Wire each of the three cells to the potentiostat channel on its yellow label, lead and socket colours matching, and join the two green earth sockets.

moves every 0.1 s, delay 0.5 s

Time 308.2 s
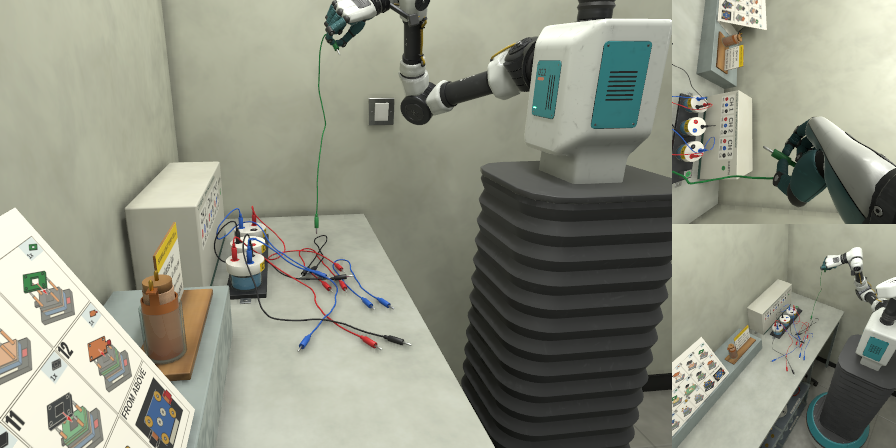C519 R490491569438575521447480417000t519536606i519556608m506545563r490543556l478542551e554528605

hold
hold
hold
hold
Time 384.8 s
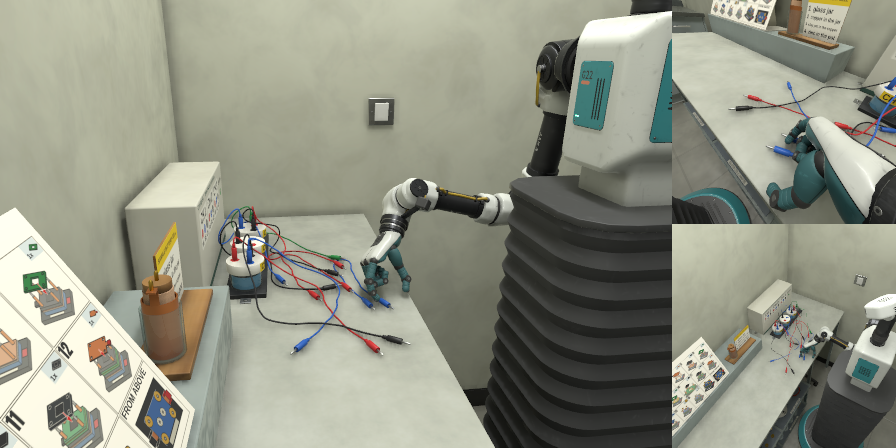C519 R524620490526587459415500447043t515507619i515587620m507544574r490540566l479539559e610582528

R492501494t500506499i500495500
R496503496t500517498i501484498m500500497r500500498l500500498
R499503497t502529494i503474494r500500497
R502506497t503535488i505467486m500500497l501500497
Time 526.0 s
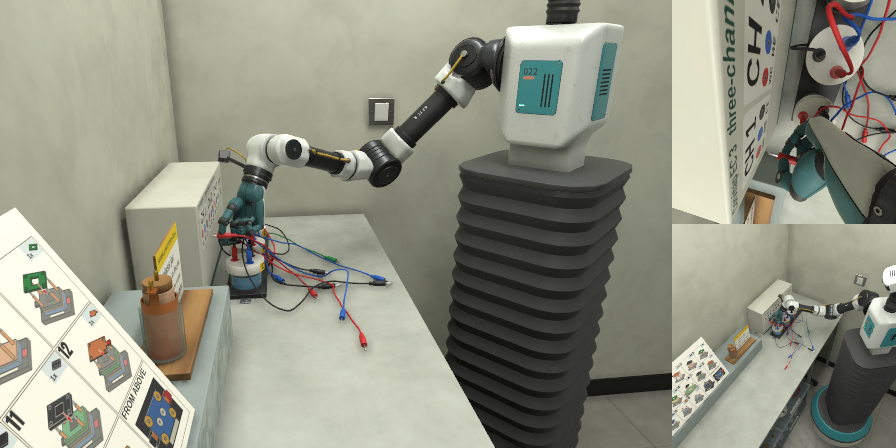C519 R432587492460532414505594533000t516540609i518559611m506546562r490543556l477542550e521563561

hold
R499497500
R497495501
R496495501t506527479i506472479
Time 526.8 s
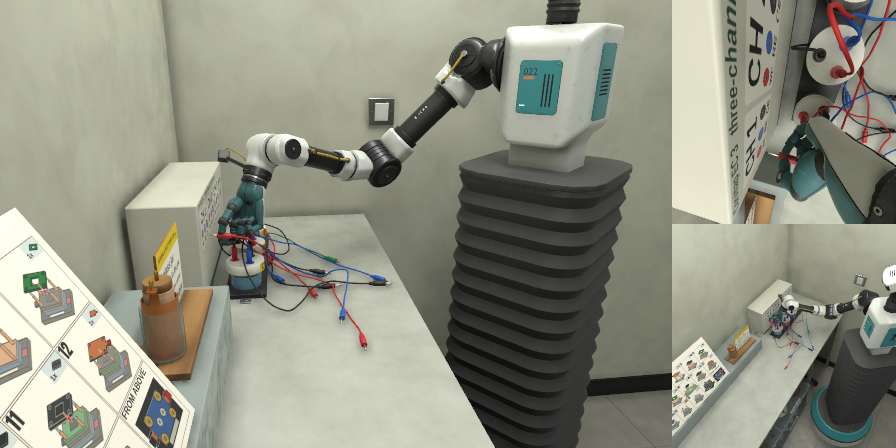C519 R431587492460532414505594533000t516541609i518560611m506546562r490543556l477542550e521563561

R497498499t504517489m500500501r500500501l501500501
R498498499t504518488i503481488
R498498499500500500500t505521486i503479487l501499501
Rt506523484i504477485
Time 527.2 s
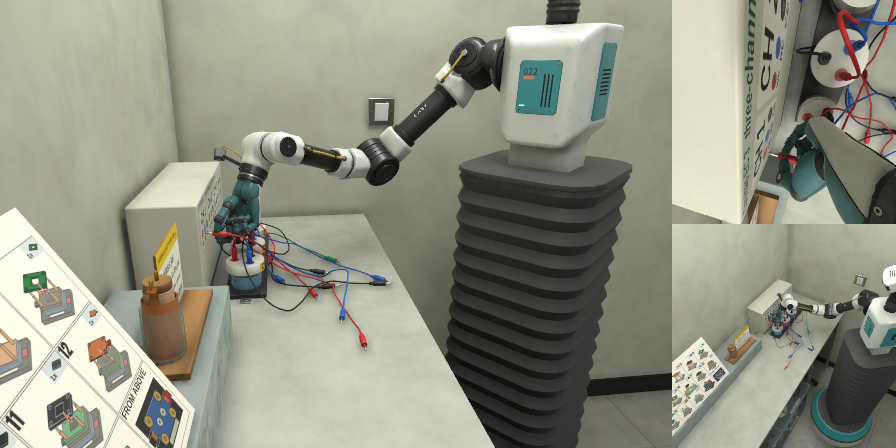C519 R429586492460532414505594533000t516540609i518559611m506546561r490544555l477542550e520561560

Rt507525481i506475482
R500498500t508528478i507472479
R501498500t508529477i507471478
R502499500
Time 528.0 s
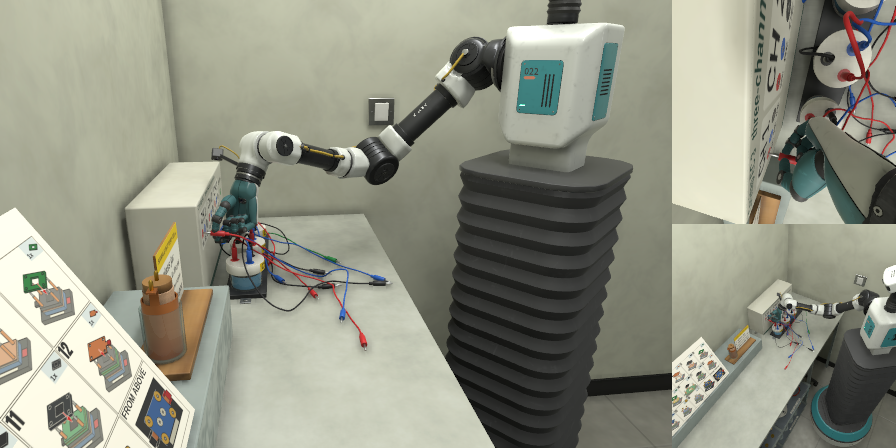C519 R428586492460532414505594532000t515540609i518559610m506546562r490544556l478542551e519561559

R499498499t504517489i503482490
R499498500
Rm500500501l501500501
R500498500t504519487i503480488r500500501
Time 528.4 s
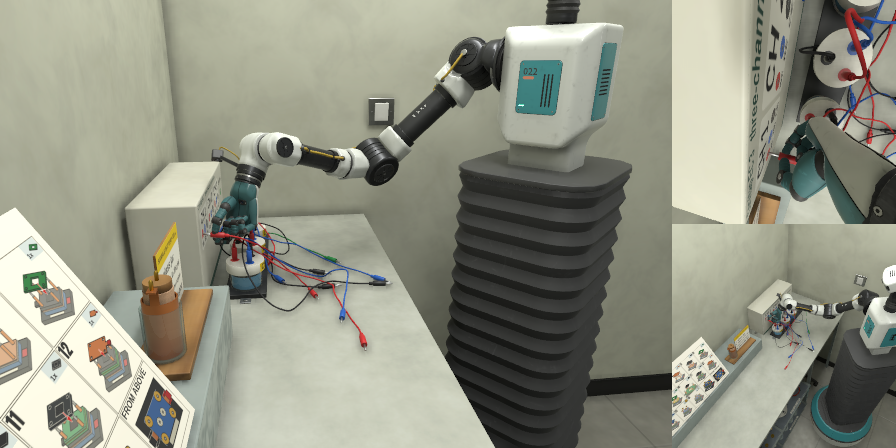C519 R428587492460532414505594532000t515540609i518559611m506546562r490544556l478542550e519561559

Rt505522484i504478485l501499501
Rt506524482i505476483
Rt507526480i506474481
Rt508528478i507472479
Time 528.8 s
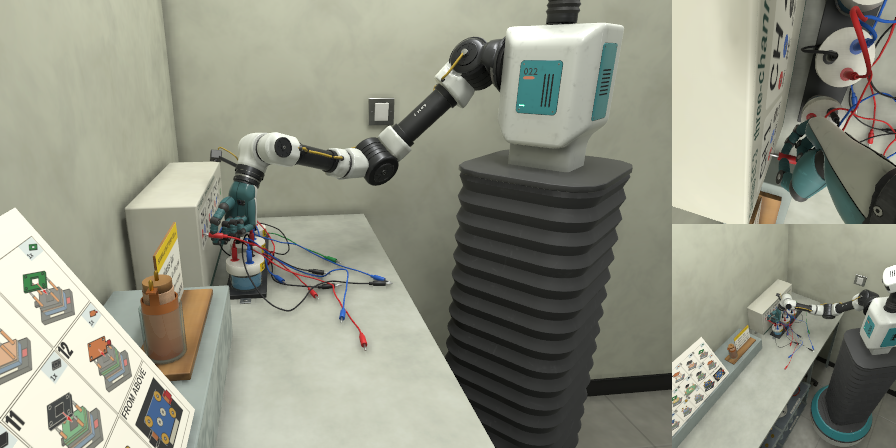C519 R428587492461532414505594533000t516540609i519559611m506546561r490544555l478543550e519561558

Rt508529476i507471478
R500498501
R499497502
R497497502
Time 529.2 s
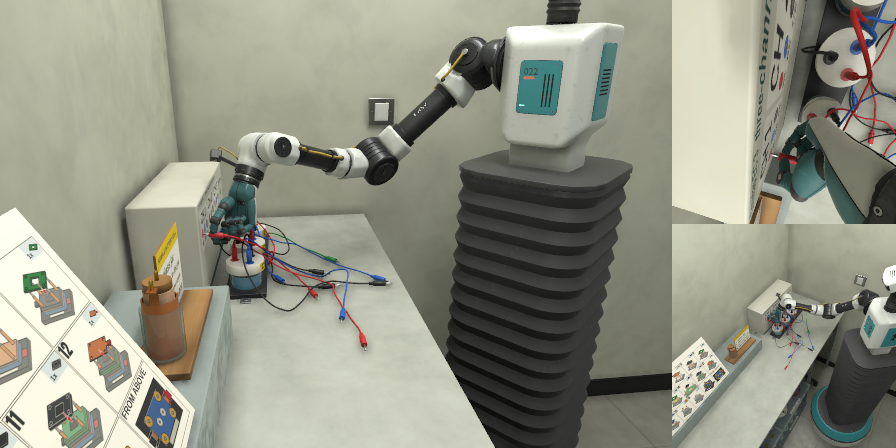C519 R427587492460532414505594532000t515540609i518559610m506546562r490544556l478542551e519560558

R496497501
R494497500
R493497500
R493497500
R494497500
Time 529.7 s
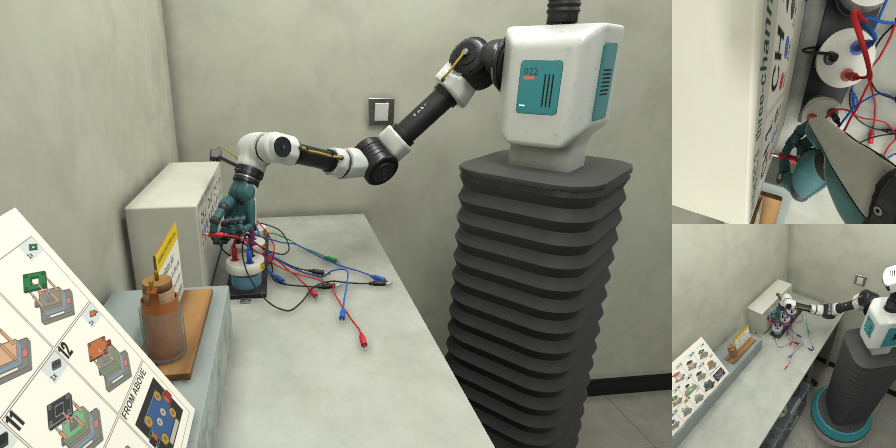C519 R427587492461532414505594532000t515541609i518559611m506546562r490544556l478542551e518560558

R493496499
R493496499
R493496498
R494496498
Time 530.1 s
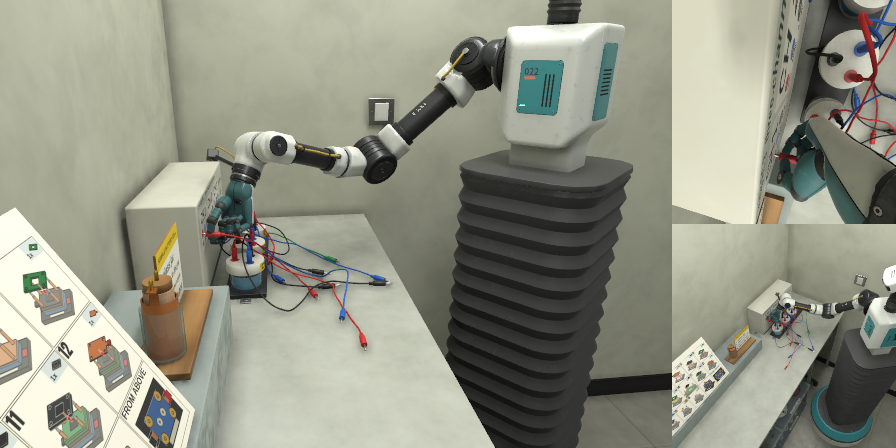C519 R426586492461532414505594532000t514541609i518560610m506546562r490544556l478542551e517559557

R493495498
R491495498
R490495498
R489494497t509527478i507470477
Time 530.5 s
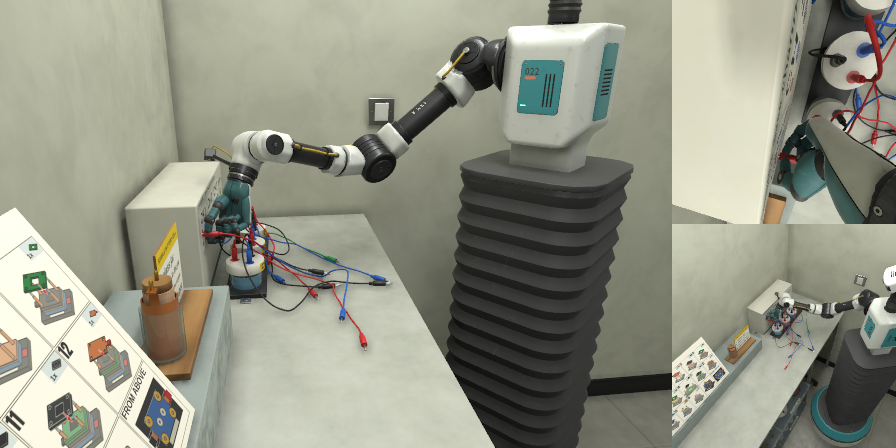C519 R424586492461532414506594532000t514541609i518560611m506546562r490544556l478542551e516558555

R488494497
R499500499500500501500
R500500500
hold
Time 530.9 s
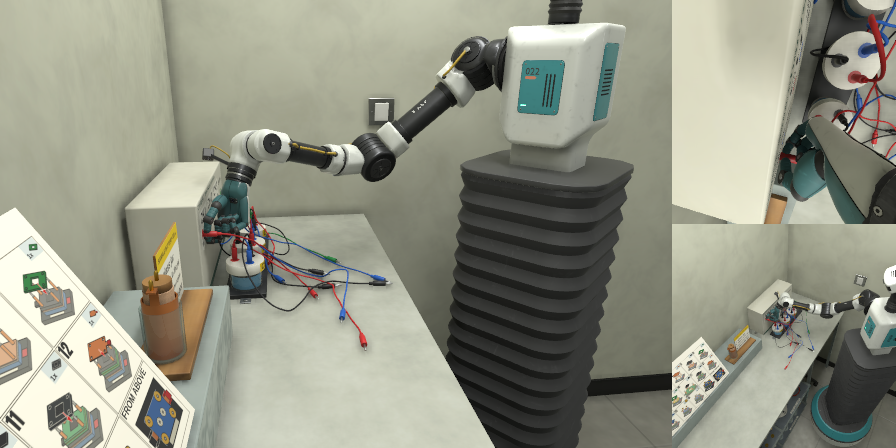C519 R424586492461532414506594533000t514542608i518561611m506546562r490544556l478542551e516557554

hold
hold
hold
R499498500500500501500t506518488i505478488
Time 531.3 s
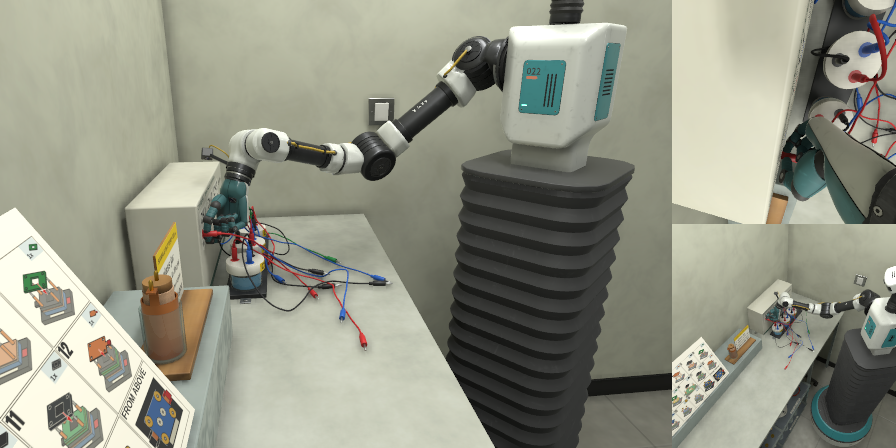C519 R423586492461532414506594532000t513542608i518561610m506546562r490544556l478542551e516557554

R500498500t501505498i501494498
Rt500499500i500501500
R501497500t500497500i500504500
R503495502t501492499i500506499m500500501r500499501l500500501
R507492507t503487499i499506497m500499505r500498503l500499504
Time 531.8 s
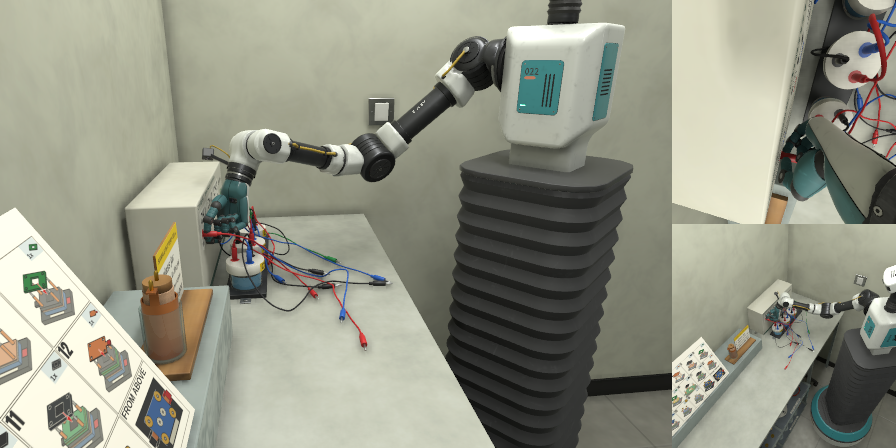C519 R423586491461532414506594533000t513543608i518561610m506546562r490544556l478542551e516558554

R513485516t504491500i500502498m500499506r500496505l500499503
R519479524501499502500t503493499i500501499m500500506r500498506l501498505
R522478524506493507500t500487501i498512501m500500506r500499504l500499503
R521482520511486512500t498483508i498518512m500499505l500500503
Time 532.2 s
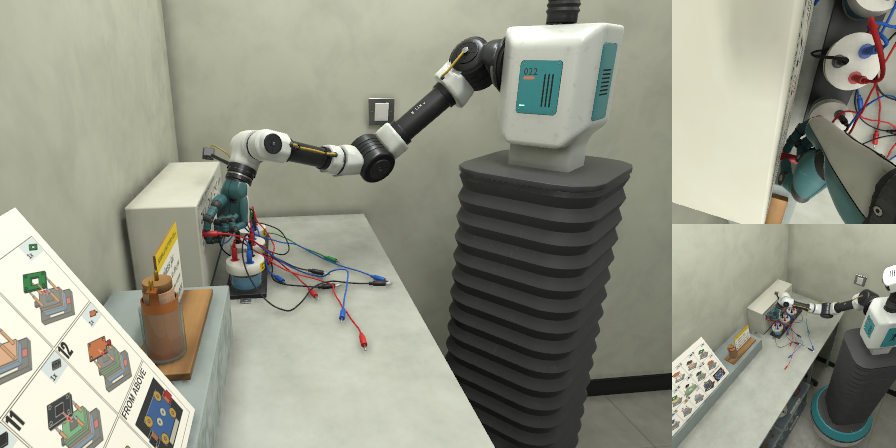C519 R423586492461532414505594533000t513540608i517564611m506546562r490544556l478542551e516558555

R518485514514482516500t496481512i498516512m500499504r500500502l500500502
R517488511514481517500t498488509r500500502
R517491509514481517500t498494504r500500502l501500501
R516492509514480517500r500500502l501500501
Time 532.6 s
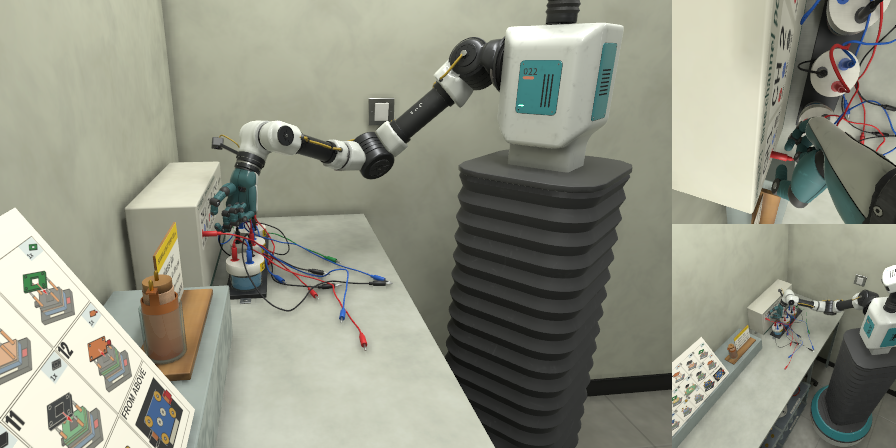C519 R429580499461533414503594534013t517528607i517568608m506545569r490540562l478540556e517558566

R517494508515480517500t501500501
R518497508515480517500t502500500
R518499506515480516500l500499501
R517501505514480515500
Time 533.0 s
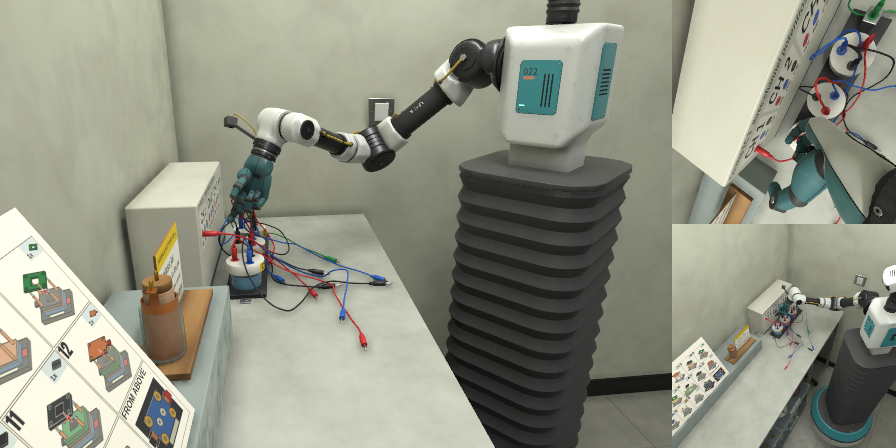C519 R437575505474542413472583549042t514508619i515587620m506544574r490540564l478540558e520557579

R518503505515480515500
R518506505515479515500
R519508505515479514500
R519510505515479513500
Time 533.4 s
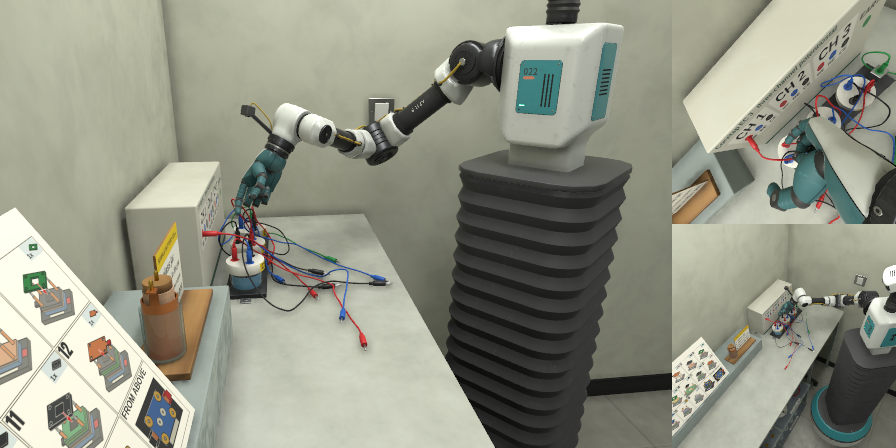C519 R444574509487556418440561552043t515507619i515587621m506544574r490540566l479540559e522554589

R520513505514478513500
R520518505514477513500
R521525505513477513500
R521532505510478512500
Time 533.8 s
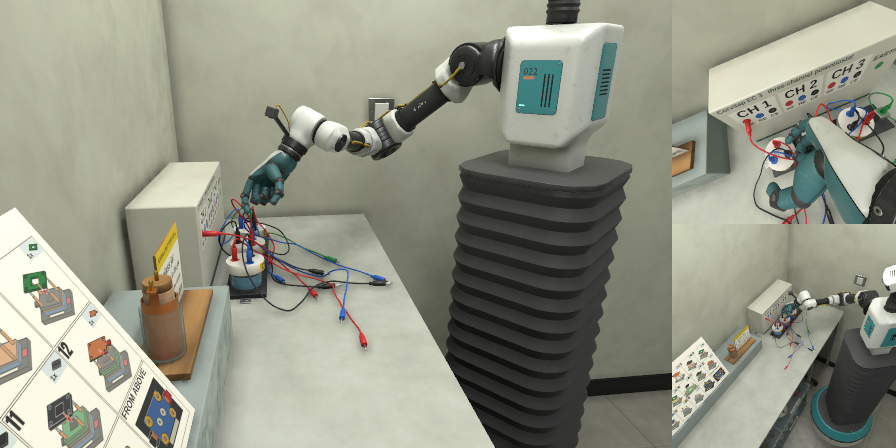C519 R452577512496571430415535540043t515507619i515587621m506544574r490540566l479539560e526552596

R516541504505482509500
R510545503501488505500
R505536501500494503500
R501521499500498501500
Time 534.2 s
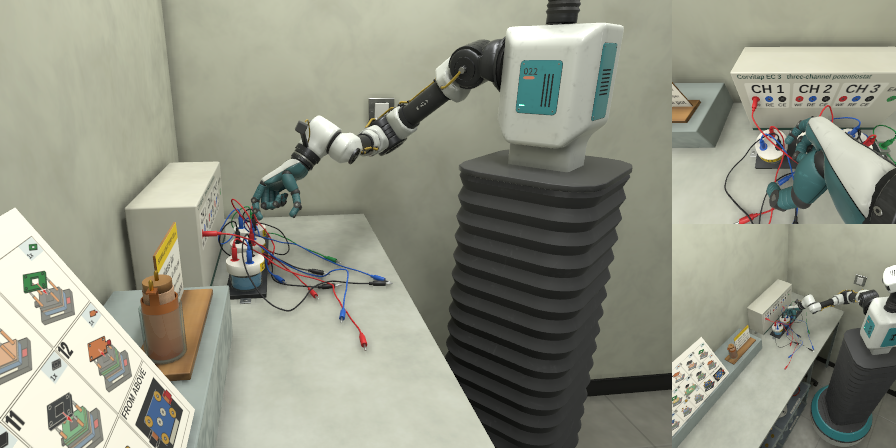C519 R460584515501584446402511515043t515507619i515587621m506544574r490540566l479539560e530550603

R500508498
hold
hold
hold
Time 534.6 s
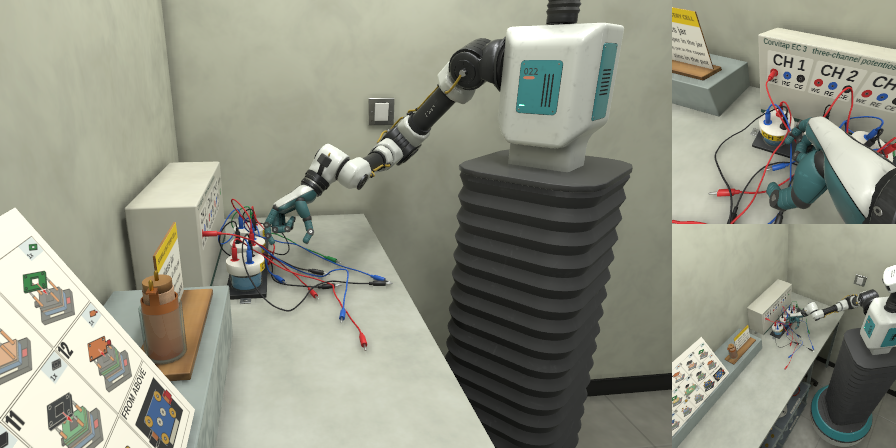C519 R466603518503588452400499492043t515507619i515587621m506544574r490540566l479539560e543560604

hold
hold
R500499498
hold
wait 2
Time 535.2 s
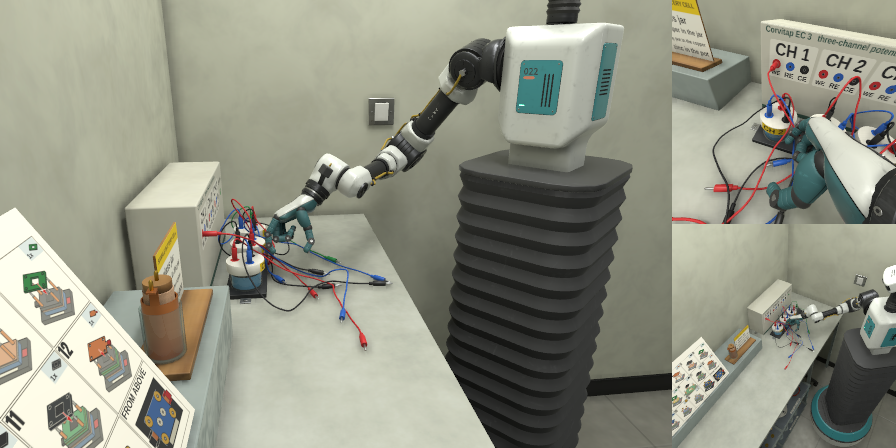C519 R466605517503588452400499492043t515507619i515587621m506544574r490540566l479539560e544562602

R499508498499500500500
R497518498499500499500
R497524498
R497524499
R498522500
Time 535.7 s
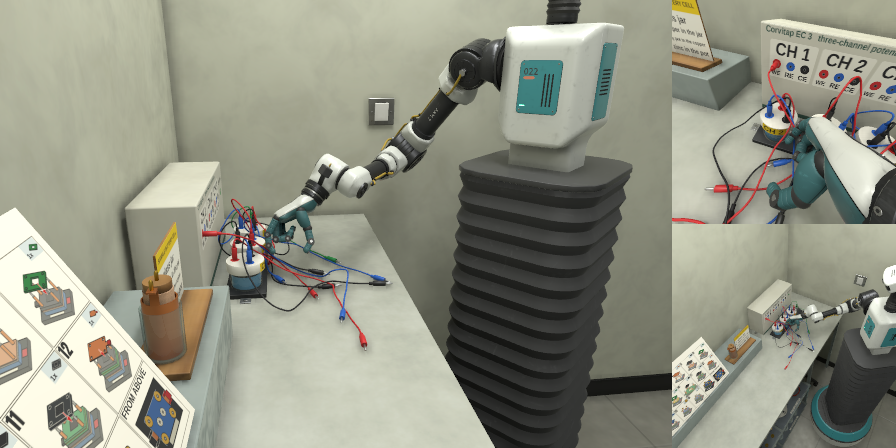C519 R466605517503588452400499492043t515507619i515587621m506544574r490540566l479539560e544562602

R499518501
R500514501i500500499
R500510501
R500506500
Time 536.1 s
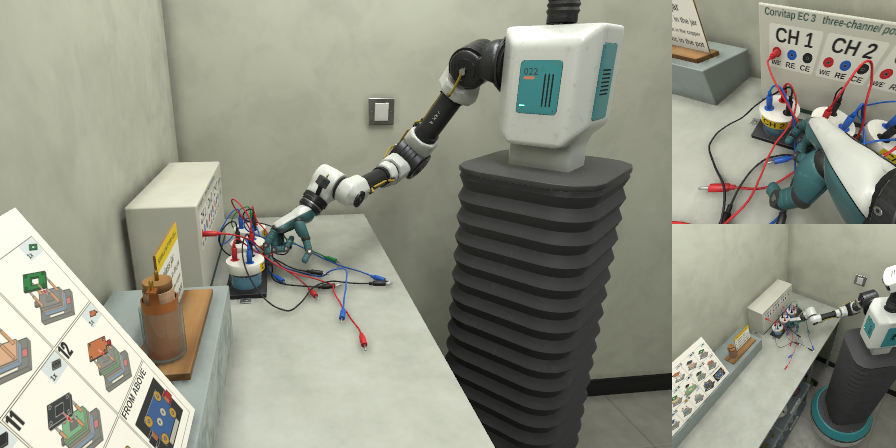C519 R464615517504587451400500492043t515507619i515587621m506544574r490540566l479539560e547567596

R501501500i500501500
R506499500
R512499501
R516499501
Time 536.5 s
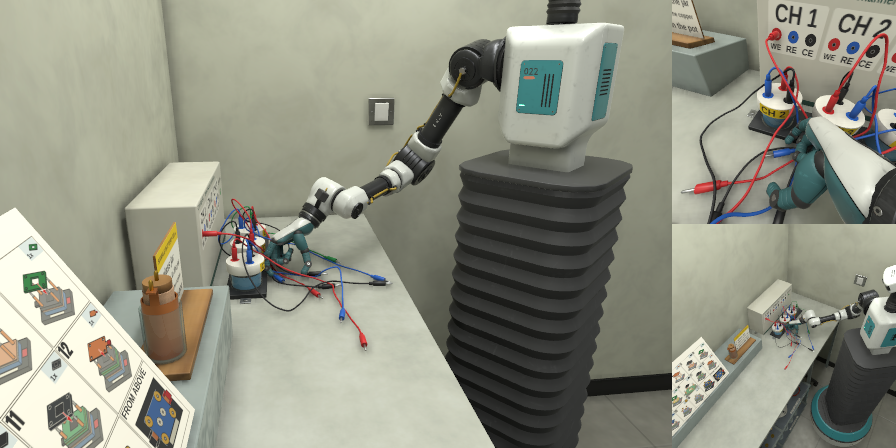C519 R464621517504587451400500492043t515507619i515586620m506544574r490540566l479539560e549570593

R516498501
R510499500
R504498499i500499500
R500493499
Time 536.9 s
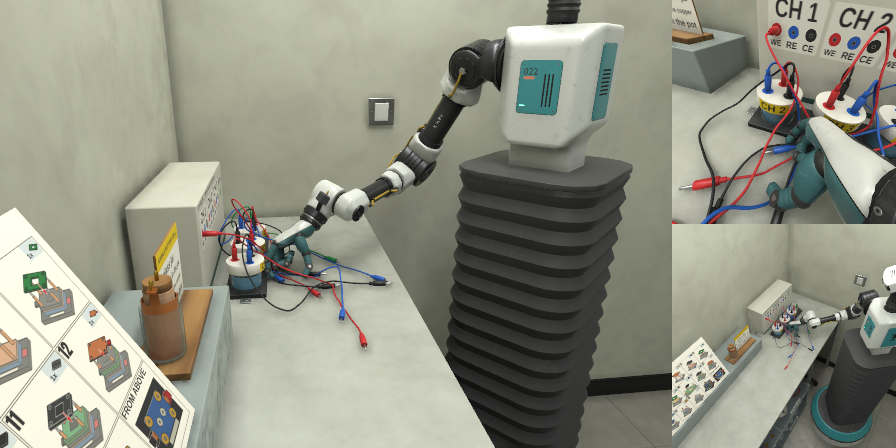C519 R465622518504587451400500492043t515507619i515587620m506544574r490540566l479539560e550570593

R497488499t500502497i500495494
R492488498t500505492i500495492
R487491496t501510488i501491489
R485497494t501511490i501489493
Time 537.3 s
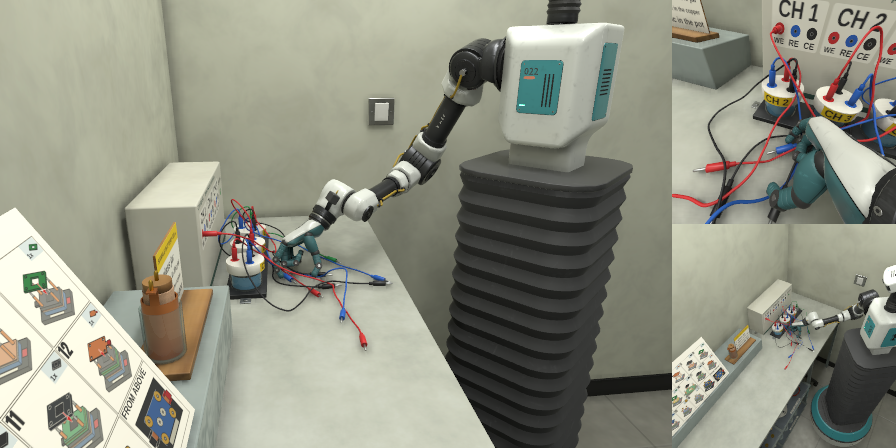C519 R470622518504587451400500492043t515507619i515587620m506544574r490540566l479539560e554570596

R485501494t502510495i502489496
R491502496t501511498i501490499
Rt501509500i501495500
R501499499t501507500i501495500
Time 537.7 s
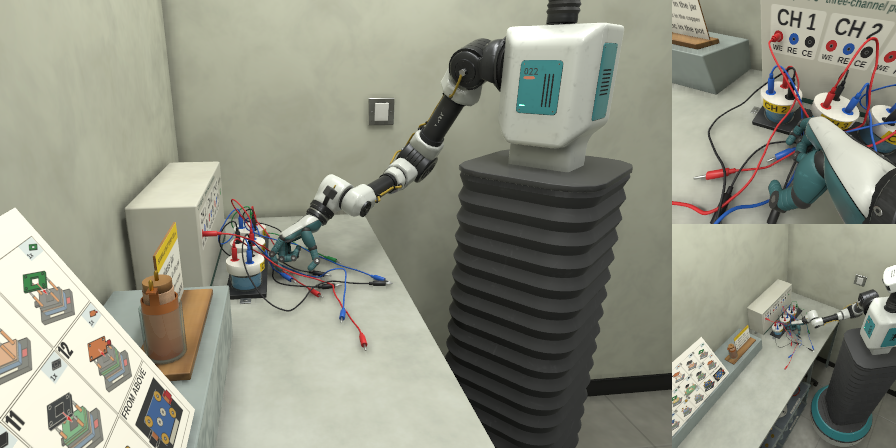C519 R468618518504587451400500492036t515511614i515582613m506544574r490540566l479539560e552569597

Ri501495500
Rt500497499i500497499
Rt500505497i501490496m500500498r500500498l500501498
Rt500501500i500499500m500500501r500501500l500501500
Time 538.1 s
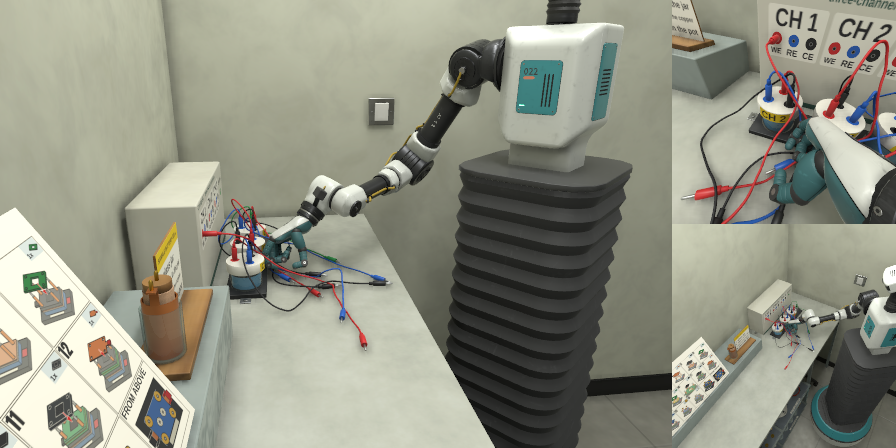C519 R463619516504587451400500492016t517525606i517568608m506544574r490540566l479539560e548570593

Rt500502501m500500501r500500501
Rt501504499i501495499m500499500r500500499l501500500
Rt500500501i500501501m500500501r500499500l500499500
Rt500499500m500500501
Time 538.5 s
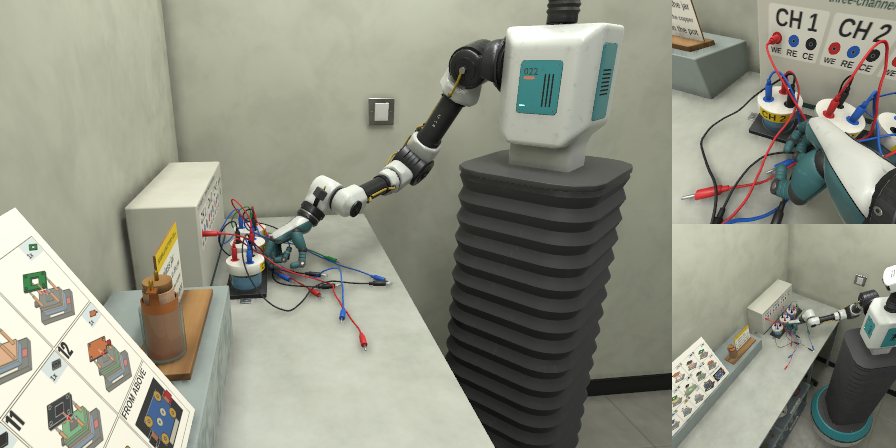C519 R463619516504587451400500492010t518528606i518563607m506544574r490540566l479539560e548570593

Rm500500501r500500501
hold
hold
R500499499501493501500t500501500i500499499m500500499
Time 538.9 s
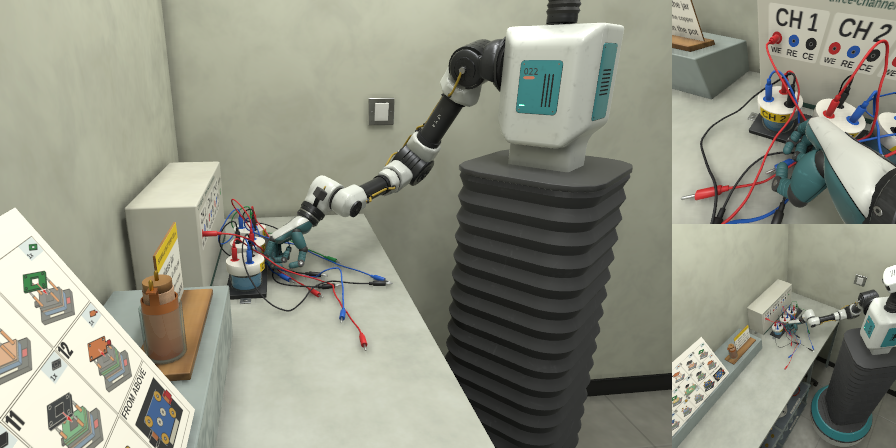C519 R463619516504587451400500492002t518533605i519558606m506543574r490540565l479539559e548570593

R499500499502485501500t500504499i500496498m500500498r500501498l501501499
R497501499503482501500t500501500i500498500m500500499r500501500l501500500
R497502498503482501500t500504499i500496499m500500498r500500498l501501499
R498504498503482501500t500499501i500502501m500500501r500500501l500500501
R499504498503482501500
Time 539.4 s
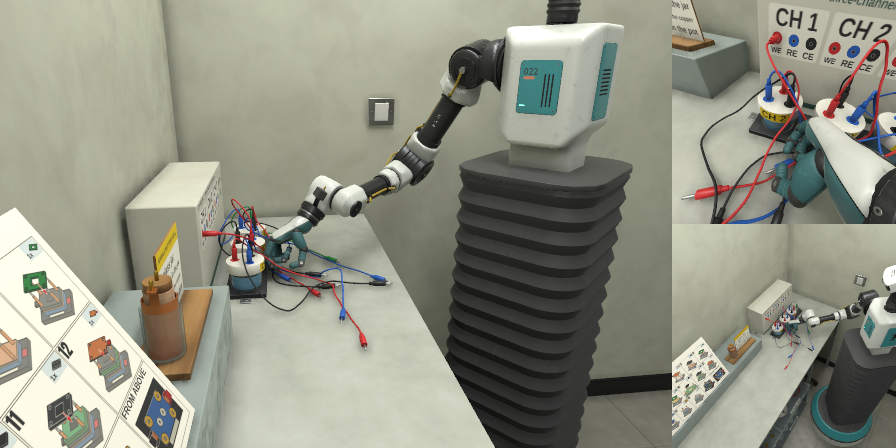C519 R463619516504587452400500491006t518531606i518562608m506543575r490540566l478539559e548569593

R500502499502488500500
R497500498501494500500
R496502498
R496505498
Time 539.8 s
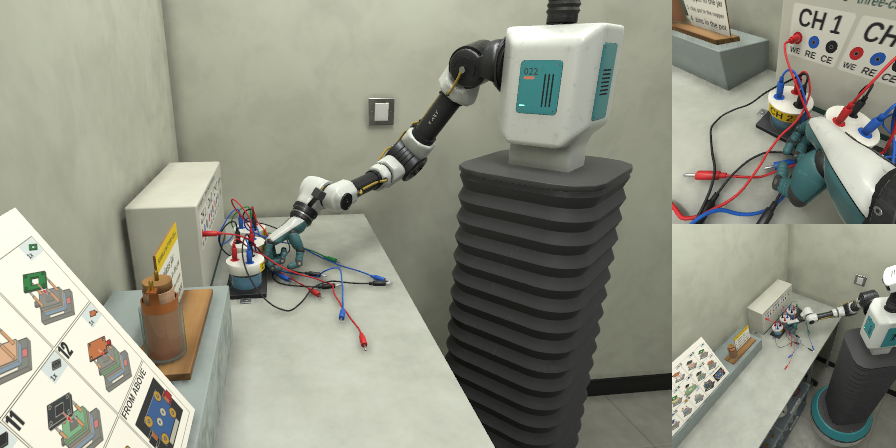C519 R462620516513589457405499469002t518534606i518559607m506543573r490541565l479539559e543566594

R497507498
R497508498
R497507499
R497508500
